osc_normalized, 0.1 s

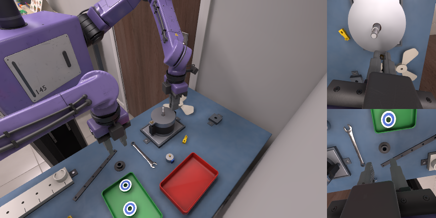R 400 -75 118, 0 0 -100, -41 -91 0, 35. L 484 186 101, 0 -1 -100, -77 64 -1, 9. Base. Camera 646 -289 544, -29 67 -68, 91 41 1

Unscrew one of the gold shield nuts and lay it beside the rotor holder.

[0.001, 0.003, 0.013, 0.001, 0.001, 0.048, 0.25, 0.000, 0.000, 0.000, 0.004, 0.003, 0.359, 1.00, 0.000, 0.000, 0.000]
